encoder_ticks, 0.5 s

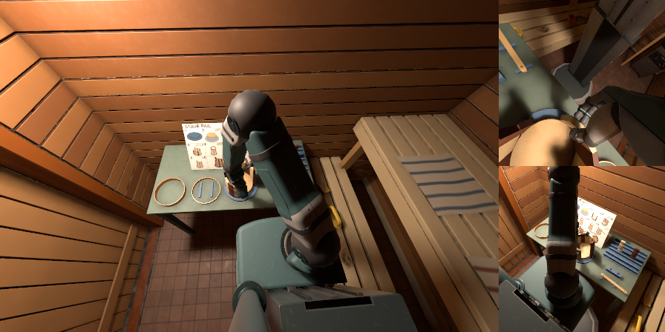R joints -34 43 123 24 -154, 376 178 940, 47 -1 -88, -87 -16 -46, 17, tips 15 31 124, 24 63 125, 6 63 125. Torso joints 807. Base. Head -4 58. Camera 9 168 1744, 53 -4 -85, -7 -100 0
1663,2541,3447,2322,299,17,15,31,124,24,63,125,6,63,125,807,0,0,2048,2004,2707

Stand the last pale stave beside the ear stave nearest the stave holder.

1665,2545,3435,2329,297,28,15,25,124,24,69,125,6,69,125,807,0,0,2048,2004,2707
